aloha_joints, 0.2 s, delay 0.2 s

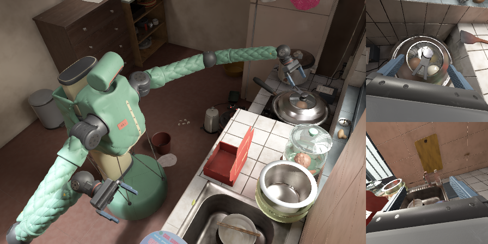R joints -2 71 39 138 51 -59 -135, 601 -501 579, 100 3 -7, 3 -100 -8, 110. L joints 74 67 -55 62 -84 65 -30, 926 796 355, 67 -22 -71, -31 -95 0, 110. Torso joints 462. Base. Camera 1101 -789 1537, -40 57 -72, 86 51 -7
[1.300, 1.169, -0.958, 1.075, -1.471, 1.130, -0.516, 1.00, -0.035, 1.243, 0.683, 2.406, 0.884, -1.026, -2.362, 1.00, 0.462, 0.000, 0.000, 0.000]

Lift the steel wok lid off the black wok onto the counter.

[1.294, 1.157, -0.960, 1.063, -1.473, 1.122, -0.520, 0.73, -0.035, 1.244, 0.683, 2.405, 0.884, -1.025, -2.362, 1.00, 0.462, 0.000, 0.000, 0.000]
